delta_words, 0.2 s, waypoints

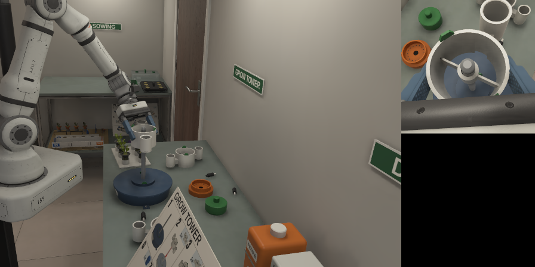R -178 465 1184, 49 70 -51, -72 0 -69, 87. Base. Camera 1509, 2 36 93, 100 -6 0

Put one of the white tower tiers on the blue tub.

R down 49 tipaway 0 close 9
